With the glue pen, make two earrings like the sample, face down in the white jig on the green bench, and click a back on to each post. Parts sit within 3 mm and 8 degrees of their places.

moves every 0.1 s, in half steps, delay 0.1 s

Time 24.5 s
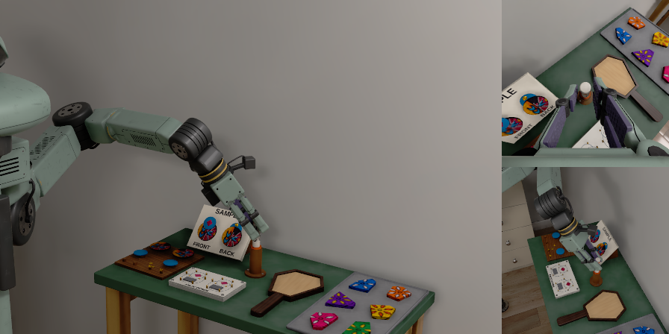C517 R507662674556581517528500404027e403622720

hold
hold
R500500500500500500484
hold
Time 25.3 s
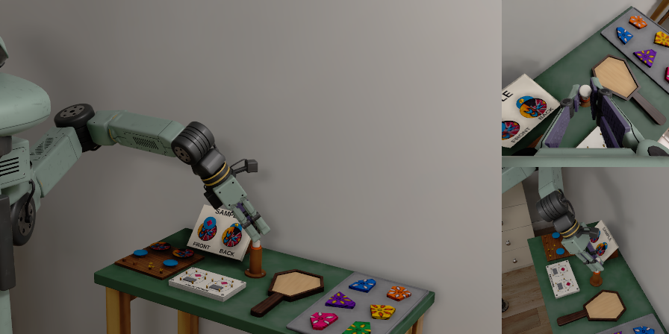C517 R508664674556581517528500404016e403622720

R500500500500500500495
R500500500500500500504
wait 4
R500480500
R500456500
R500430500
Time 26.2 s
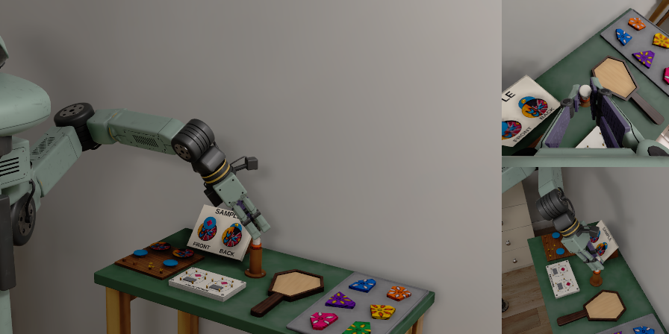C517 R508661674556581517528500404015e403622720

R496422496
R479440475
R459476453e496482494
R452514445e498496498
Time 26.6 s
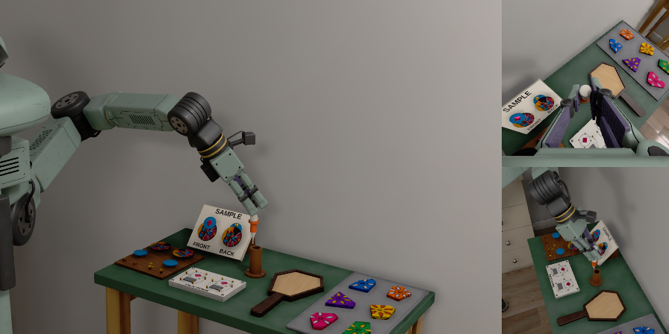C517 R503647669556581517528500404015e402614718

R452546445
R455560449
R459556455
R469542465
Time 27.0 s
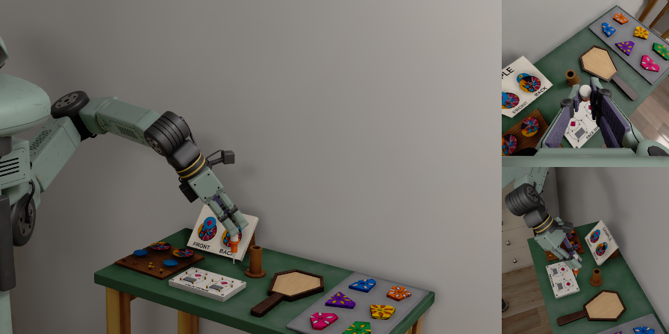C517 R495657659556581517529500404015e402615718

R481532477
R492522490
R498518496
R500510500
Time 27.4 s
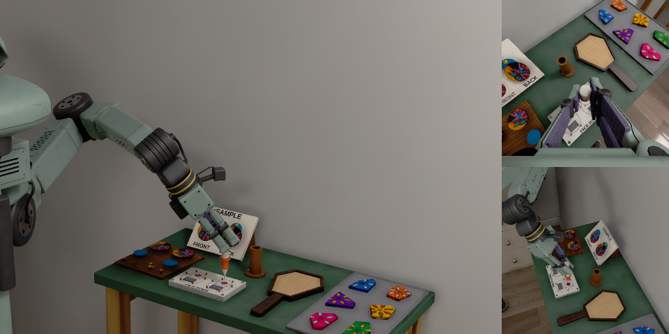C517 R491663655556581517528500404015e404615718

R498500502
R488486508
R476474515
R453480531
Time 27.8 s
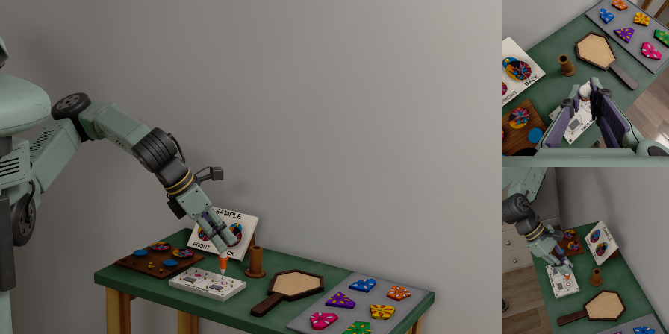C517 R490662656556581517528500404015e403616718

R437494542
R445508536
R463514523
R484518510500500502500
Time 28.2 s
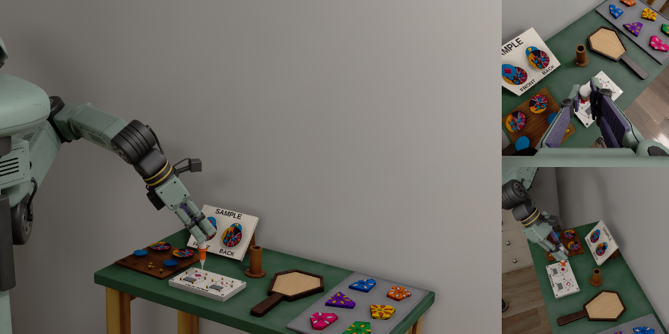C517 R478661663556581517528500404015e387619722

R496516502
R500510500
R500504500
hold
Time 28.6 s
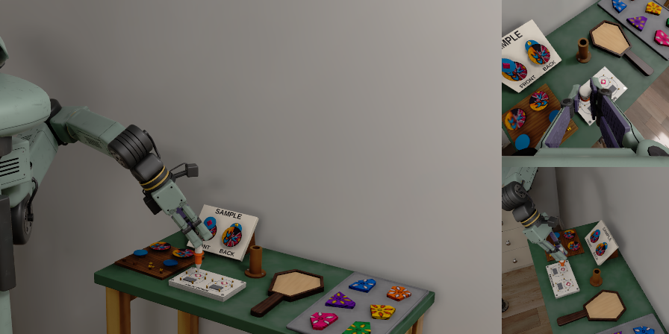C517 R477664663556581516528500404015e385621723

hold
R506480502
R518460507
R544448515
R569446522
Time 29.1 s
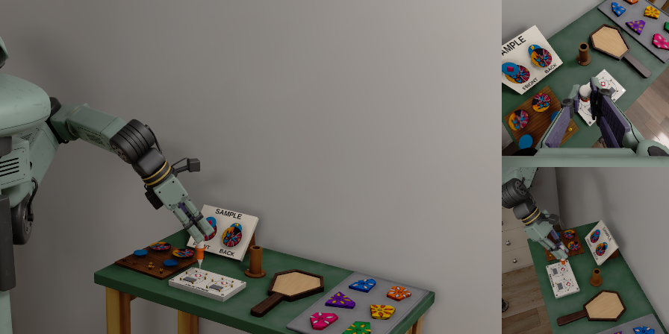C517 R478660664556581516528500404015e386619722

R581448524
R585448526
R585460528
R581480526
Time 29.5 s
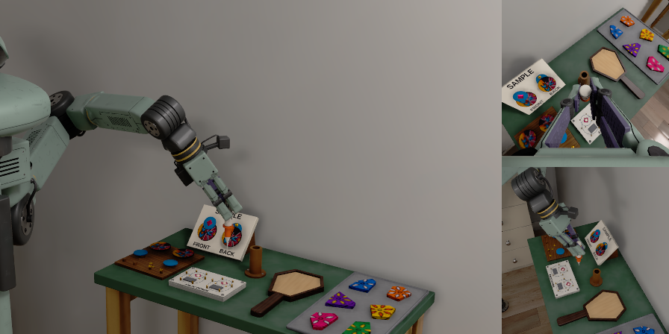C517 R497647670555582516528500404015e398614719

R559510520e538514497
R534534511
R512552504
R502556500
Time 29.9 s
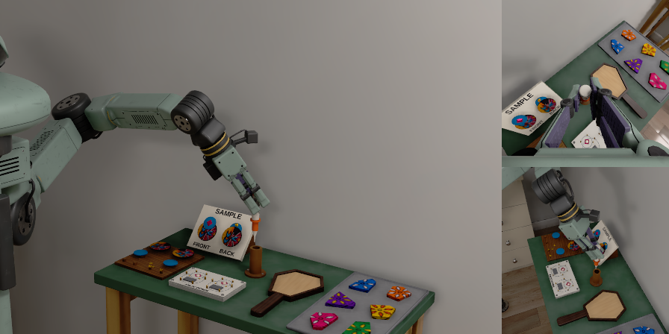C517 R507649674555582516528500404015e403616718

R500552500
R500544500
R500534500
R498526500
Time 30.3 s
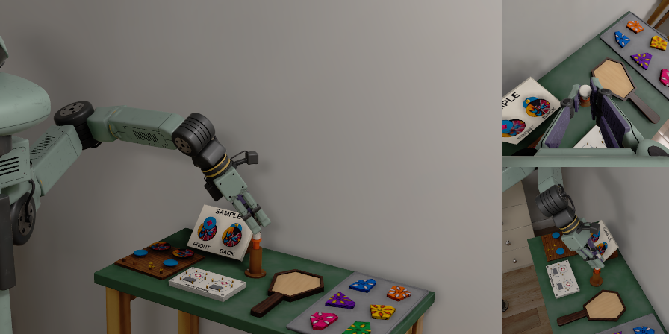C517 R508660674556581517528500404015e403621720

R500514500
R500504500500500500517
hold
hold
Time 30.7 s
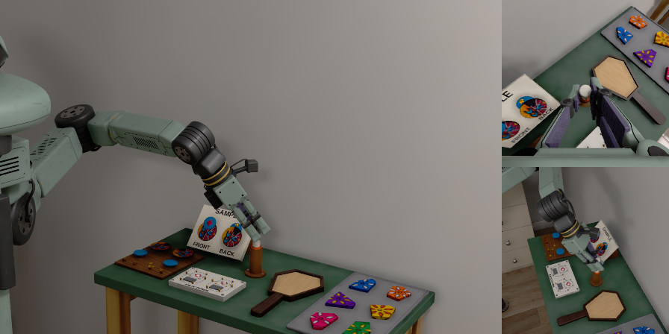C517 R508664674556581517528500404016e403623720

hold
hold
hold
hold
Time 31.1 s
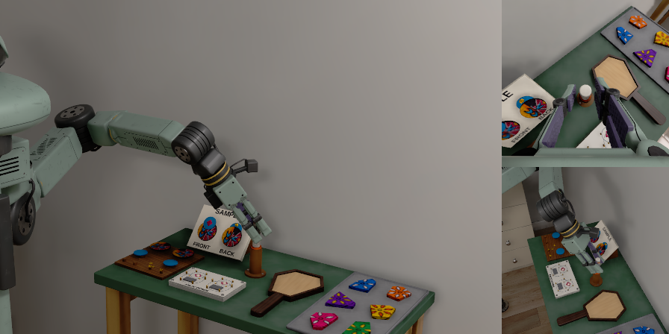C517 R508664674556581517528500404032e403623720

hold
R484484496
R464468491500500502504
R440462490502506506500
R422468494504512514505
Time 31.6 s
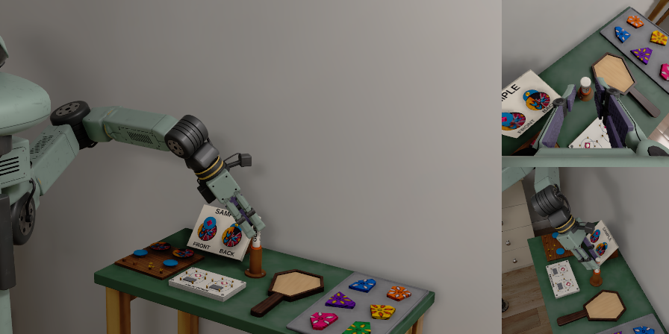C517 R503659673555582516528500404033e401621720

R412496504505522526500
R410526511507532536500
R409540517507536540500
R407542517505538540500e462524511
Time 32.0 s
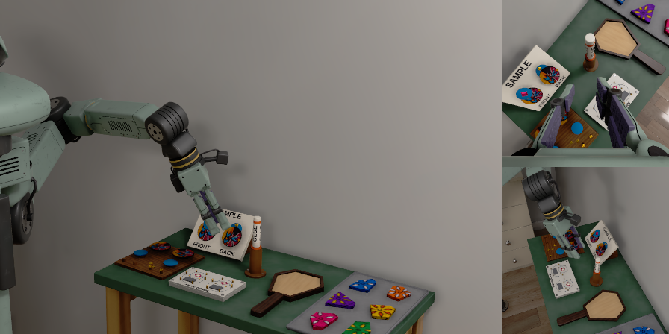C517 R484660674541591511509508401037e390619722

R407544517503540540500e464530511
R413546518501540540503e470532511
R434554514499538536500e488530508
R454560509495536534500
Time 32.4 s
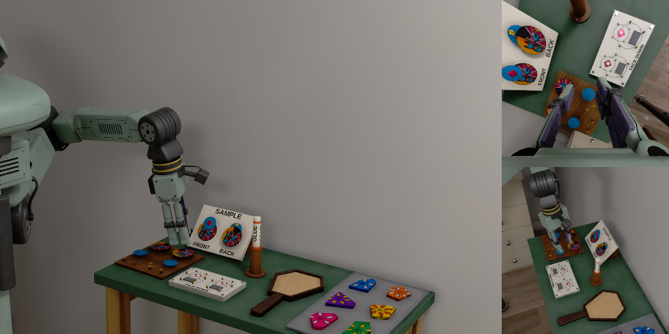C517 R465669677517599505478508403040e382625724

R476554503495528526500
R492540500497518518500
R498522500500510510500
hold
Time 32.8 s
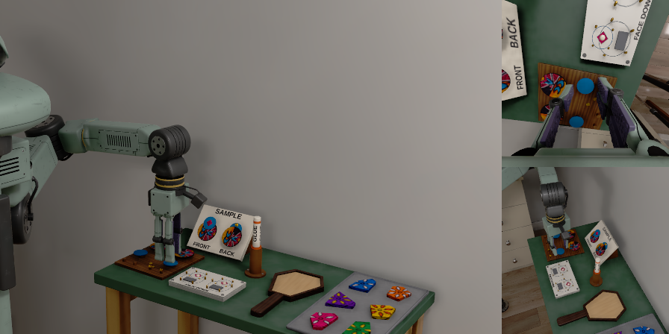C517 R461680678500600500460500408040e384630725

hold
hold
R500506500
R500512500
R500514500
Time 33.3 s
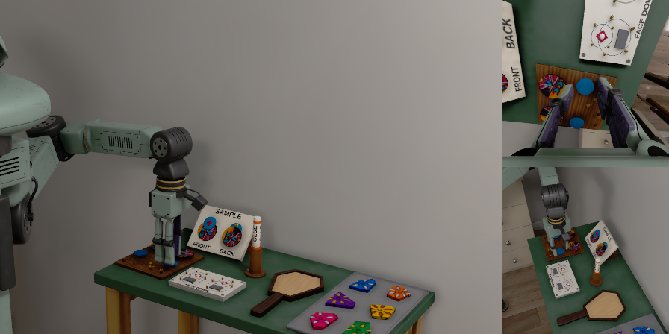C517 R461680678500600500459500409040e385631725

R502514500
hold
R500502500
R500500500500500500490
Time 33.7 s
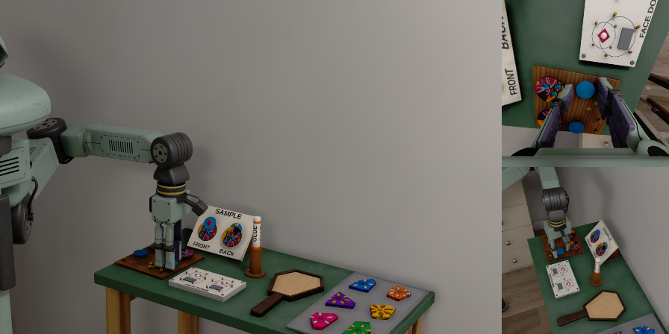C517 R461683678500600500459500409040e385632725

hold
R500500500
hold
hold
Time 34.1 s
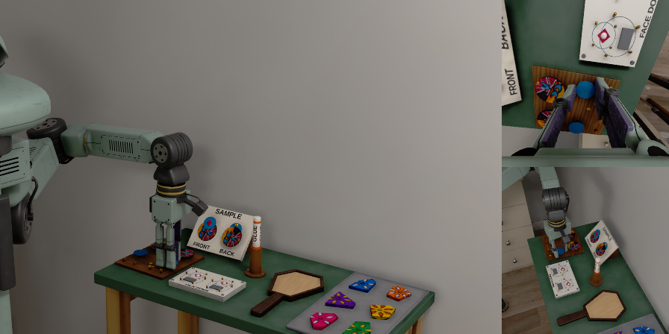C517 R461683678500600500459500409032e385632725

hold
R502480496
R510464490500502498500
R533468471500506500500
R555484452500510500500
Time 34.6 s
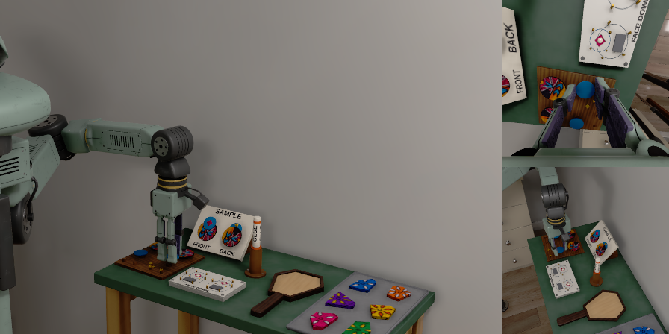C517 R463678676500600500458500409032e386630725

R564496442500514500500
R560502446500514500500
R541510463500510500500
R518518483500506498500
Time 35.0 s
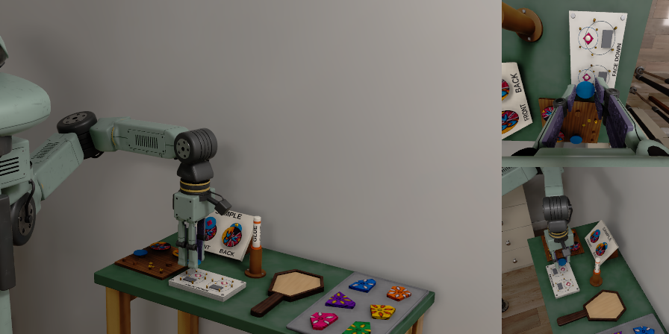C517 R476678665499600500449500414032e404627721

R506514494498504498500
hold
hold
hold
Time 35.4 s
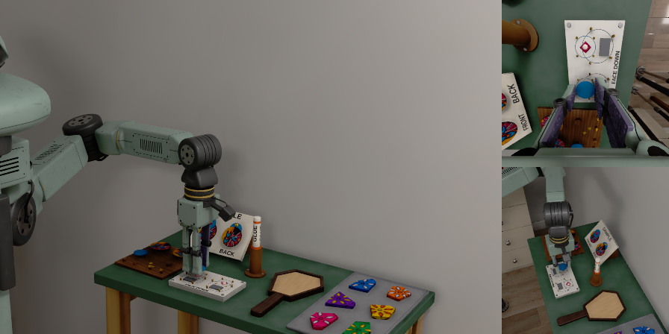C517 R477680664500600500448500415032e407628720

R500506500
R500512500
R500514500
R500512500
hold
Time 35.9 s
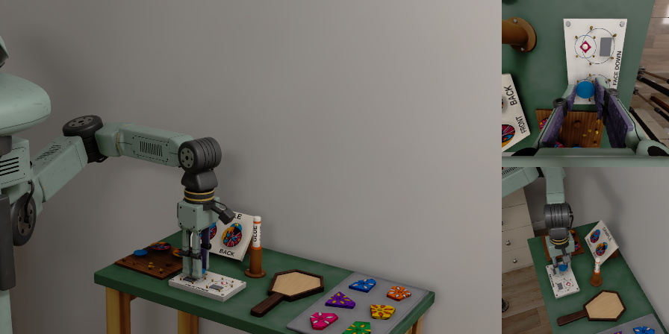C517 R477682664500600500448500415032e407629721

R500502500500500500504
hold
hold
hold
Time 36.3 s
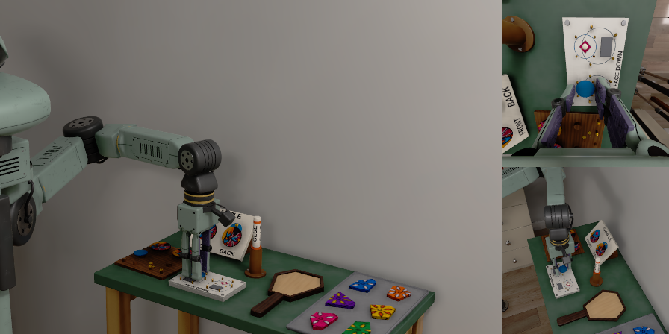C517 R477683664500600500448500415036e407629721

hold
R500496500
R500494500
hold
hold
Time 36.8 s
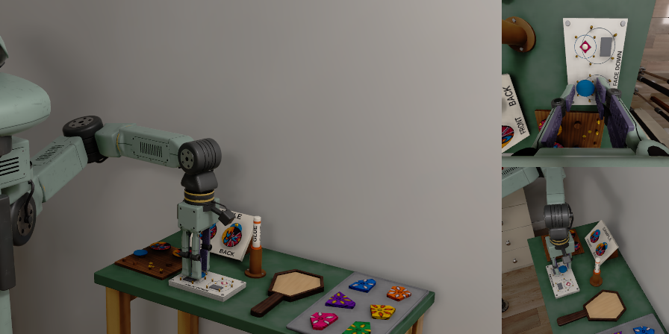C517 R477682664500600500448500415036e407629721

R500500500500500500486
hold
hold
hold
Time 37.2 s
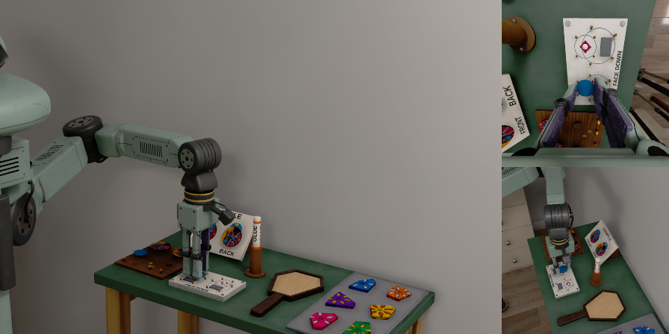C517 R477682664500600500448500415023e407629721

hold
R500502500
R500504500
R500506500
R500506500
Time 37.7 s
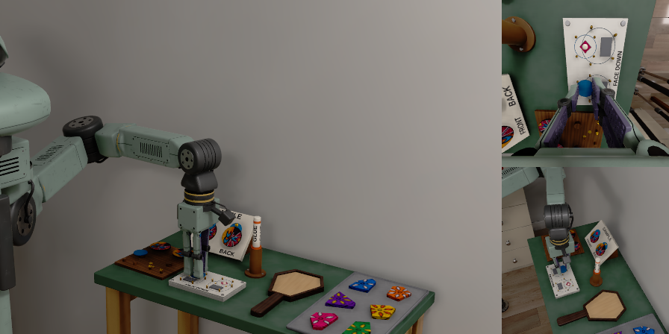C517 R477683664500600500448500415022e407629721

hold
hold
R494482506500504500500
R484464514500510500505
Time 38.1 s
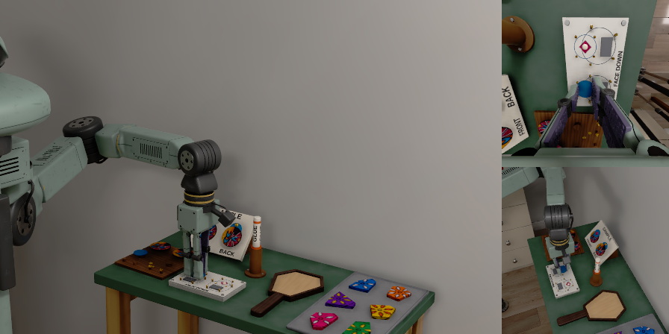C517 R477682664500600500447500415022e407629721

R461468533500528500500
R439488550500546500508e425526524
R428498560500552500500e403514521
R424498562500554500505e392498513
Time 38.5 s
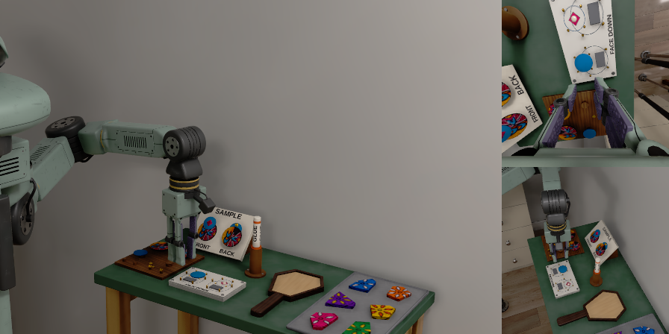C517 R467678672501600499428500431031e397631724

R422498562502556502500e390490505
R422500562500556502505e386496499
R430502558500552502500e400510495
R439504552500548502500e414514492
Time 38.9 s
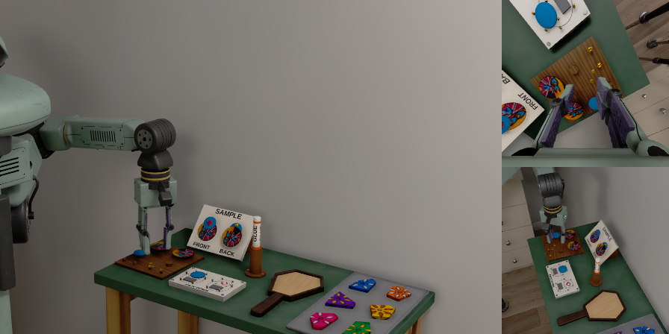C517 R448677686501600500405500469039e367631724

R459512535500538500500e444512490
R480518515502526500500e472516497
R496512504502512502500e496508502
hold
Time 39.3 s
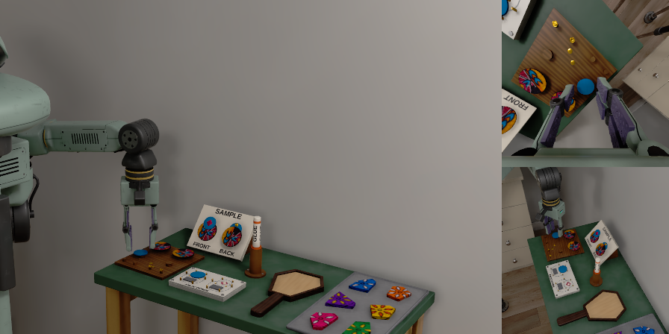C517 R442680691501600500401501489039e359634723

R500500500
R500500500500500500500
hold
R500502500
R500506500
R500512500
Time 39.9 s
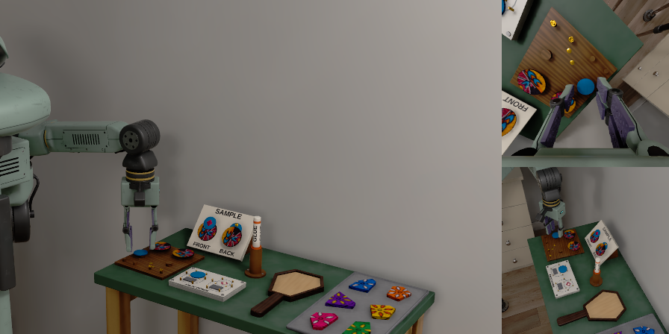C517 R443680691500600500401500490039e359634723

R500514500
R500514500
hold
hold
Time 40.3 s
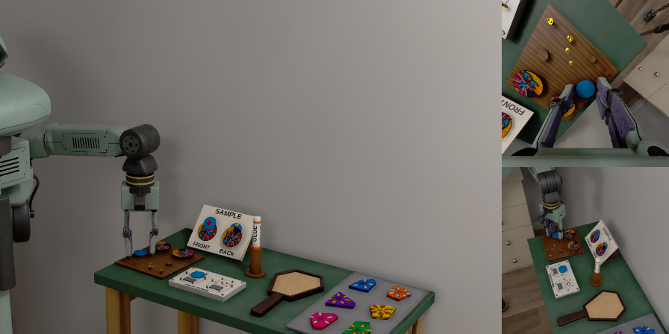C517 R443683691500600500401500490039e359635723

R498500500500500500491
hold
R500500500
hold
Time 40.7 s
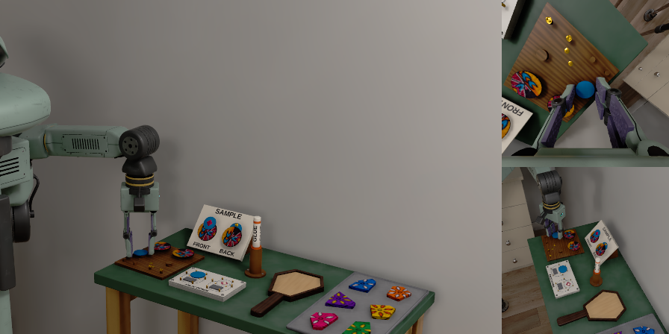C517 R442683691500600500401500490032e359635723

hold
hold
R506480494500496500500
R516462488500492500500
R539470471500480500500
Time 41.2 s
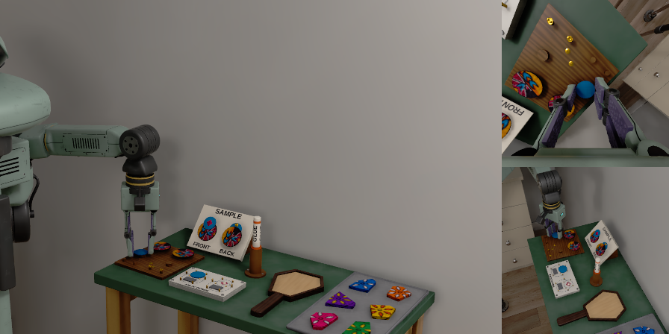C517 R443682691500600500401500489032e360634723

R559488454500470500500
R572496444500464500500
R574498444500462500500
R574500444500462500500
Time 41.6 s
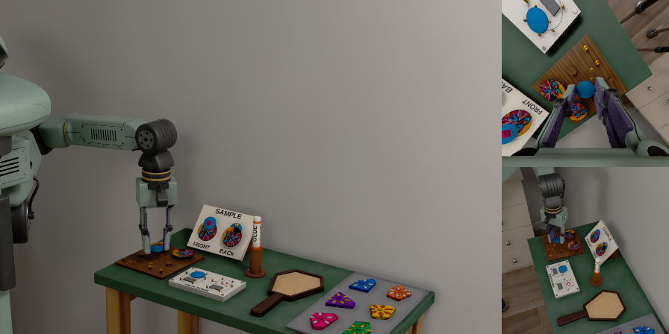C517 R456677681500600500406500466032e381624724

R574500446500462498500
R572498446500462498500
R574498444500462498500
R574500444498462498500
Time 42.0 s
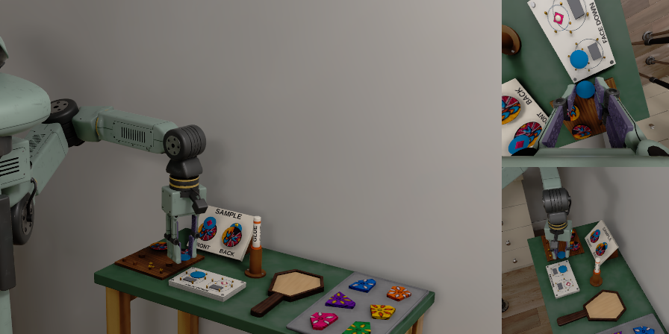C517 R470677671499600500417500444032e396619721

R572500446498462498500
R567500450500464498500e579498468
R561504454500466498500e575522474
R539514469500476500500e548530487
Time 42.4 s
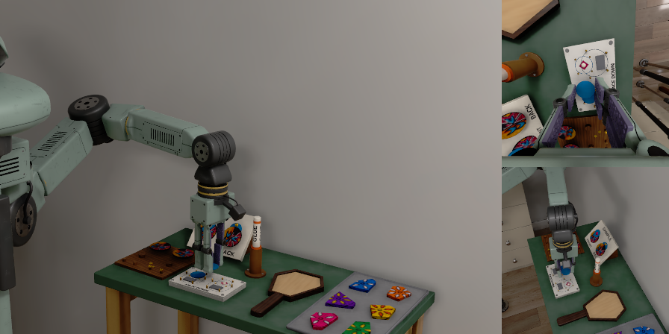C517 R486677659500600500437500423032e415616714

R516518488500484500500
R504512496500492498500
hold
hold
